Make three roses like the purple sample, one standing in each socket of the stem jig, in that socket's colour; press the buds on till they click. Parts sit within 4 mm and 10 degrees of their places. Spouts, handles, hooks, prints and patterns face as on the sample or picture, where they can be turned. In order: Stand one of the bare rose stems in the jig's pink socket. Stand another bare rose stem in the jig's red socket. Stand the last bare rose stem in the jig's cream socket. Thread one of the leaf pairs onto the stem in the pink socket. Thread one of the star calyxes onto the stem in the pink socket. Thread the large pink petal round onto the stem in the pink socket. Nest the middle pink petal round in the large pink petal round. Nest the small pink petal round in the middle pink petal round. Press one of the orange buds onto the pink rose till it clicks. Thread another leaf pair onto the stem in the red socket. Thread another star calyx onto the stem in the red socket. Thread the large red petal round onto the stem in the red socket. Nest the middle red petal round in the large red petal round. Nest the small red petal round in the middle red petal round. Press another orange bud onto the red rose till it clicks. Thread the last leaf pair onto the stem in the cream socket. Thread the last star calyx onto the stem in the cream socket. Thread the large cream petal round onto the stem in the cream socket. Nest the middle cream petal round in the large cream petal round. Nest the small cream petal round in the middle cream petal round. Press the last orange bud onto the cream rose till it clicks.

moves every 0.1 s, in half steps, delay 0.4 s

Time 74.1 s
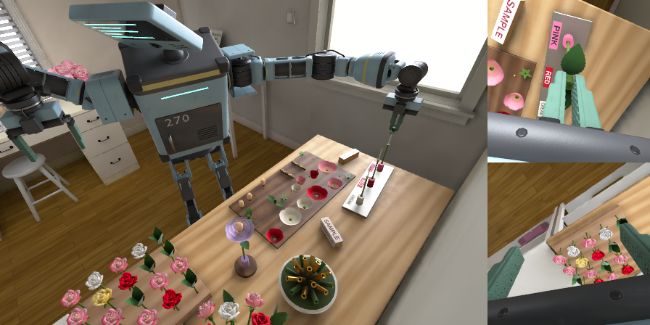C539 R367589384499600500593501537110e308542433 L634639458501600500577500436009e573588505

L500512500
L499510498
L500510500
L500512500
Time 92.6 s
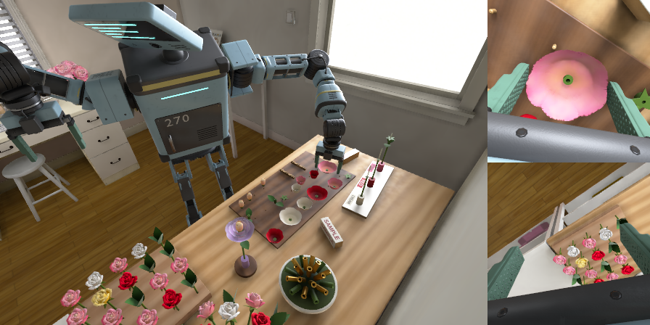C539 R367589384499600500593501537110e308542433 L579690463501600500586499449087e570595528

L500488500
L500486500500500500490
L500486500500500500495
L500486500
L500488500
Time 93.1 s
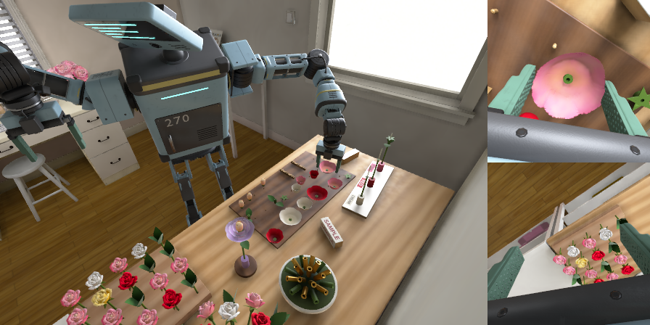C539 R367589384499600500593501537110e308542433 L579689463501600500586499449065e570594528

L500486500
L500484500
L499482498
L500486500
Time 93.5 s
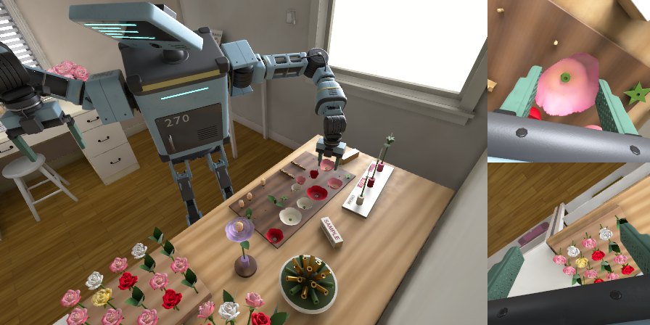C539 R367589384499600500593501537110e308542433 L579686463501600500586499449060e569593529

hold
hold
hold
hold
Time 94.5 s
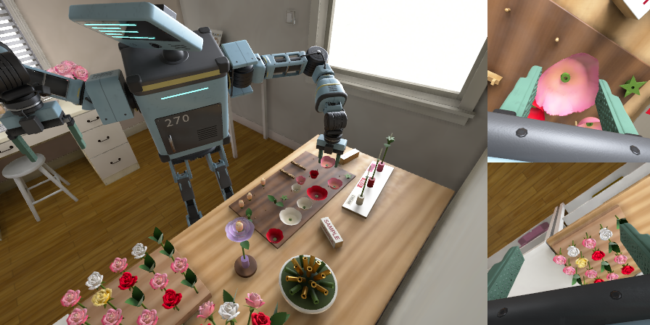C539 R367589384499600500593501537110e308542433 L579681463501600500586499449060e569591532

L545428490500488500500
L551432488500486500500
L555436489500486500500
L559440487502486499500
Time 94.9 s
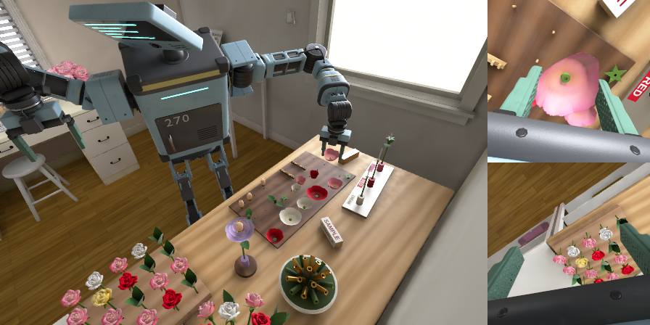C539 R367589384499600500593501537110e308542433 L584665462501600500589499455060e568589534

L565444485500486500500
L569448486500486500500
L570452488500484500500
L571456485499484498500
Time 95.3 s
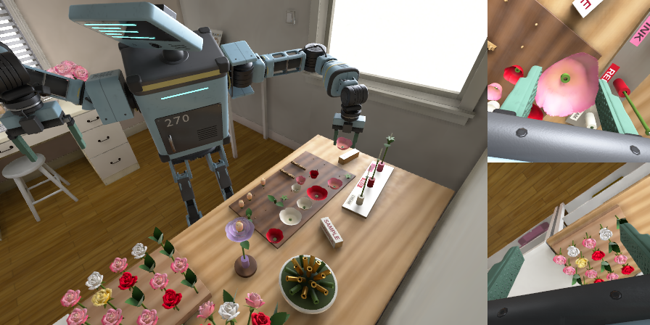C539 R367589384499600500593501537110e308542433 L594653460501600500593499463060e569589531

L575460484501484497500
L577462483502482499500e510492433
L579468484500482500500e507490425
L579474484499482498500
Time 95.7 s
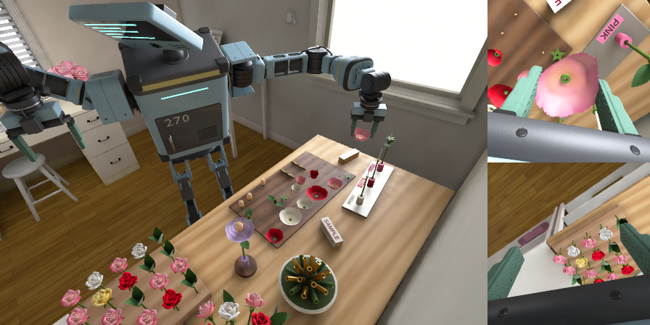C539 R367589384499600500593501537110e308542433 L611640457500600500597500476060e571590523

L570490488501482497500
L557502488501482497500
L536512494501486497500
L516520498501492497500
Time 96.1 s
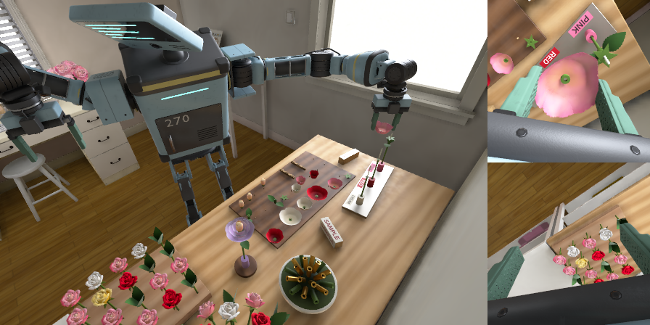C539 R367589384499600500593501537110e308542433 L628633454500600500599500489060e573588506

L506516500
hold
hold
hold
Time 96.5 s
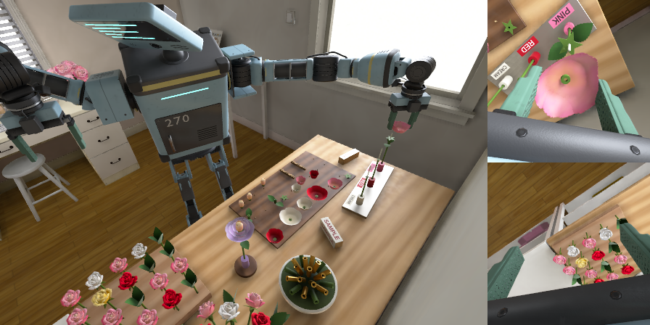C539 R367589384499600500593501537110e308542433 L636635452500600501600500499060e572588494

L499502509
L497504520
L495504527
L495504527
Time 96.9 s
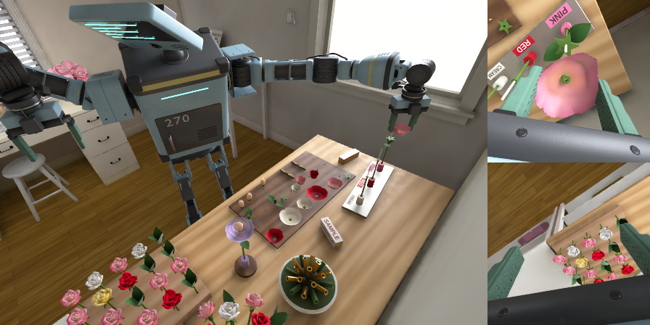C539 R367589384499600500593501537110e308542433 L636636452501600500600499499060e572588494

L497508520
L496512512
L498512505
L501512502
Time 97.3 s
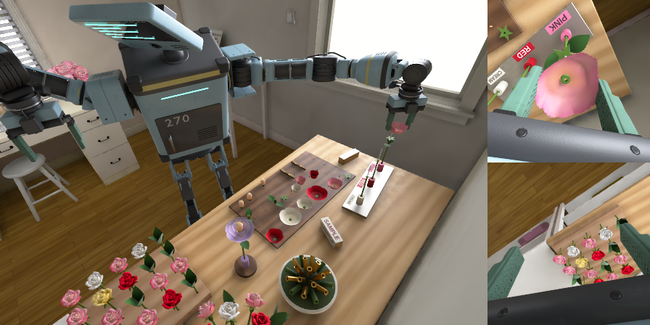C539 R367589385499600500593501537110e308542433 L635637457501600501600499499060e573589502

L501510502
L500510500
L500510500
L500512500
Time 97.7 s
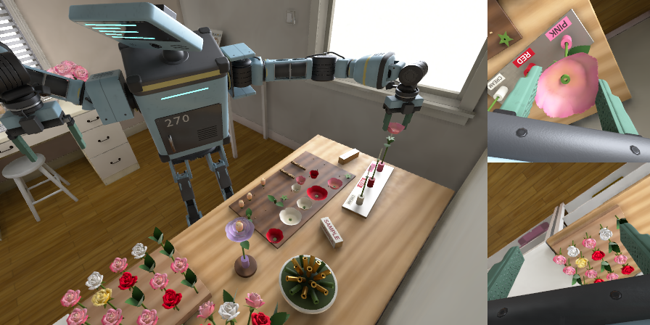C539 R367589384499600500593501537110e308542433 L635639459501600501600499499060e573590504

L500514500
L500516500
L500516500
L500514500
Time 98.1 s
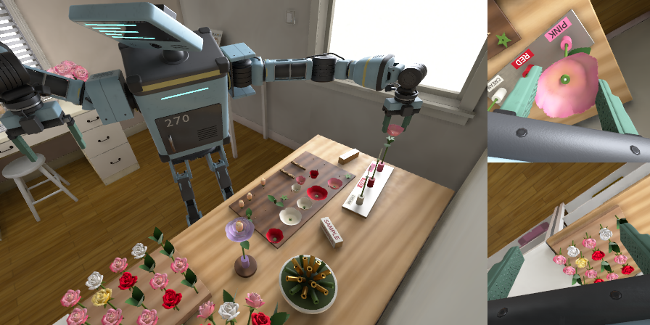C539 R367589384499600500593501537110e308542433 L635641459501600501600499499060e573591504

L500508500
hold
hold
L500500500498500501533
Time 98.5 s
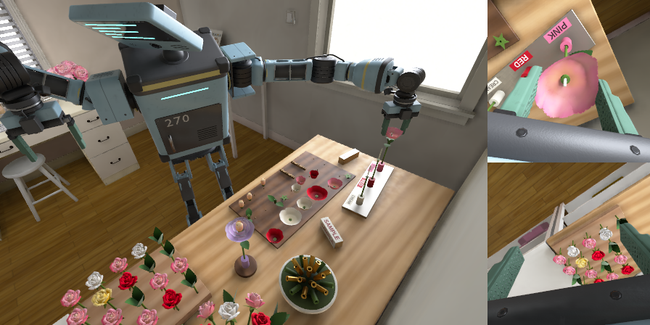C539 R367589384499600500593501537110e308542433 L635645459501600501600499499060e573592504

hold
L500500500500500500500
hold
hold
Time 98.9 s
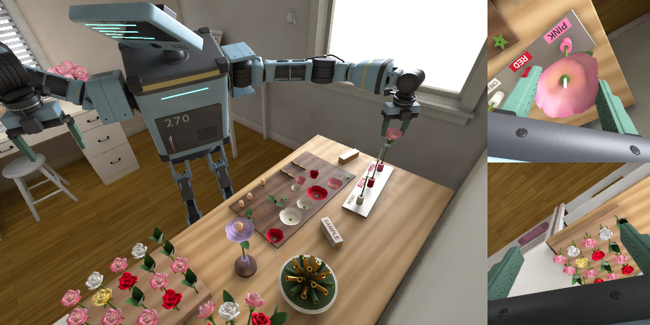C539 R367589384499600500593501537110e308542433 L635645459500600500600500499073e573592504

hold
hold
hold
hold
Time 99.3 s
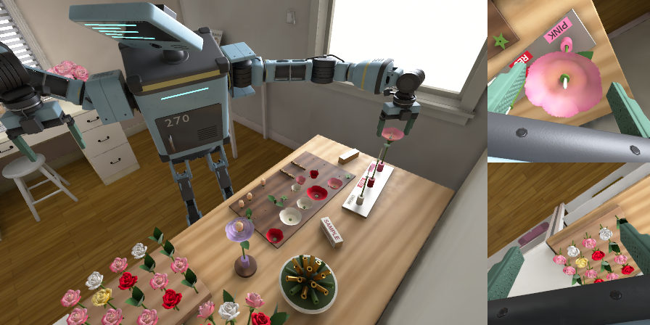C539 R367589384499600500593501537110e308542433 L635645459500600500600500499093e573592505

hold
hold
hold
hold
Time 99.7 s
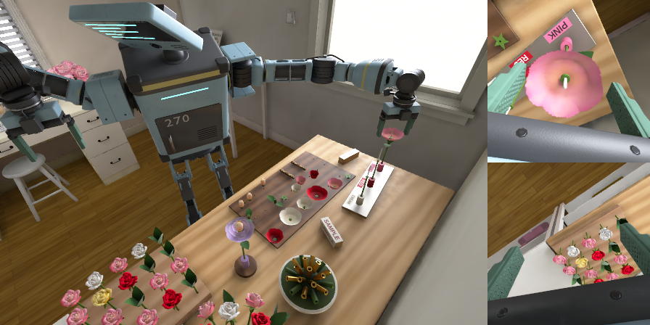C539 R367589384499600500593501537110e308542433 L635645459500600500600500499093e573592505

hold
hold
L500482500
L496462499
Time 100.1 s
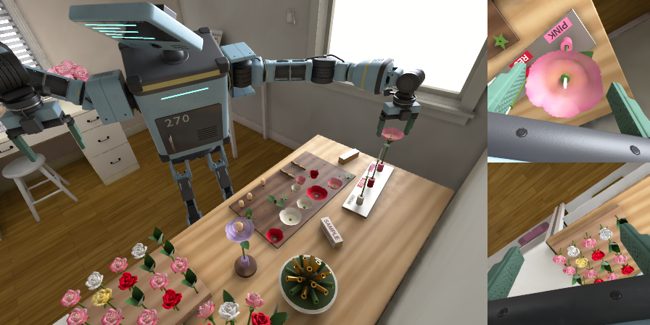C539 R367589384499600500593501537110e308542433 L635645459500600500600500499093e573592504

L475452490
L450454480
L426466471
L411482466500500500476
